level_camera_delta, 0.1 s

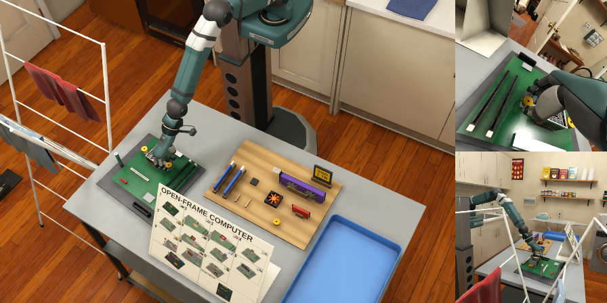R -361 1497 993, 8 99 -10, -76 0 -65, 15, tips 13 34 123, 26 65 125, 6 64 125. Base. Camera 1547, -8 82 57, 100 9 0

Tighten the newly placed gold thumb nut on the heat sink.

R498500503500500500502t499498500i500501500m500503500 B500500500
